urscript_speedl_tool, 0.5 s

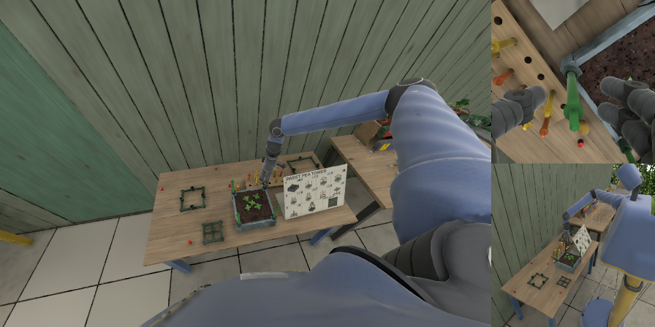R 130 814 584, -4 100 -2, -46 -3 -89, 56, tips 0 -40 176, 15 38 178, -15 38 178. Base. Camera 1033, 0 76 65, 100 0 0

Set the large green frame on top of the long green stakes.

speedl(in_tool([0.002, -0.004, -0.059, 0.00, 0.00, 0.00]), a=5)
rq_move(88)
set_thumb([0.000, -0.051, 0.000])
set_index([0.000, 0.051, 0.000])
set_middle([0.000, 0.049, 0.000])
set_base([0.000, 0.000, 0.000])
